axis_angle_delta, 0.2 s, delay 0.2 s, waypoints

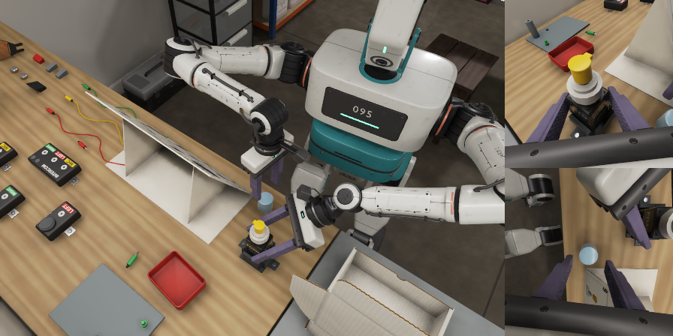R 363 -145 98, 0 0 -100, 96 -27 0, 58. L 502 -97 69, 49 -62 -62, -79 -62 0, 69. Base. Camera 857 96 919, -52 -30 -80, -49 87 0

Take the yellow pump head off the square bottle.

right position: 2.1 0.9 8.4; rotation: 0.75 0.66 0.06 0.4; gripper: 4.6
left position: 0.0 0.1 -0.5; rotation: -0.77 0.62 0.15 0.1; gripper: 5.9
base: -0.1 0.0 0.0
